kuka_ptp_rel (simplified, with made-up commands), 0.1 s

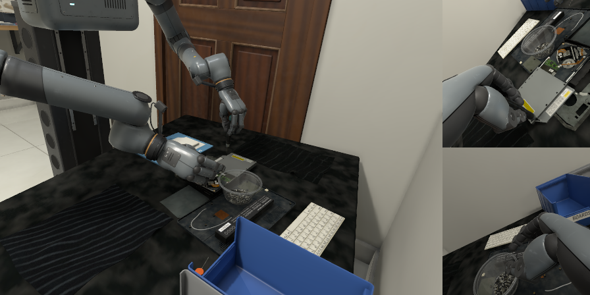R joints 37 44 -73 97 152 32 -18, 552 -1 627, 30 81 -50, 94 -35 1, 8, tips 17 29 123, 25 63 125, 6 44 75, -13 40 66. L joints -17 46 -27 122 13 -52 29, 422 251 616, -4 4 -100, -97 23 4, 8, tips 17 -34 123, 25 -58 124, 6 -59 124, -14 -43 56. Torso joints 526. Base. Camera 882 -469 960, -50 74 -44, 81 59 7

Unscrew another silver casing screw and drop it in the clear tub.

L: PTP_REL {A1 3.88, A2 7.14, A3 -2.86, A4 -0.73, A5 11.75, A6 5.38, A7 -9.83}
L: GRIP(0.0)
